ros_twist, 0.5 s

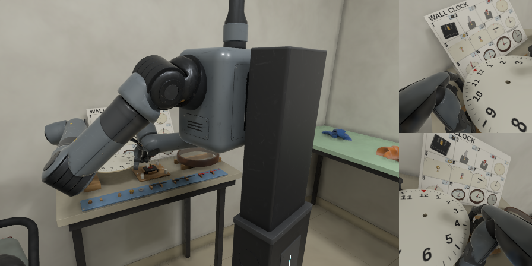R 488 70 60, 16 20 -97, 72 -70 -2, 26, tips 17 17 107, 27 75 109, 6 44 75, -13 40 66. L 601 235 61, -13 -22 -97, -91 42 2, 26, tips 17 -17 107, 27 -75 109, 6 -44 75, -13 -40 66. Base. Camera -386 534 483, 70 -66 -27, -68 -73 1

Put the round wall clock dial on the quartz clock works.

right_twist: {linear: {x: -0.070, y: -0.178, z: -0.005}, angular: {x: 0.00, y: 0.00, z: -0.26}}
right_gripper: {position: 0.026}
right_thumb: {thumb_x: 0.000, thumb_y: 0.000, thumb_z: 0.000}
right_index: {index_x: 0.000, index_y: 0.000, index_z: 0.000}
right_middle: {middle_x: 0.000, middle_y: 0.000, middle_z: 0.000}
right_ring: {ring_x: 0.000, ring_y: 0.000, ring_z: 0.000}
left_twist: {linear: {x: -0.028, y: -0.209, z: -0.006}, angular: {x: -0.01, y: 0.00, z: -0.26}}
left_gripper: {position: 0.026}
left_thumb: {thumb_x: 0.000, thumb_y: 0.000, thumb_z: 0.000}
left_index: {index_x: 0.000, index_y: 0.000, index_z: 0.000}
left_middle: {middle_x: 0.000, middle_y: 0.000, middle_z: 0.000}
left_ring: {ring_x: 0.000, ring_y: 0.000, ring_z: 0.000}
cmd_vel: {linear: {x: 0.000, y: 0.000}, angular: {z: 0.000}}
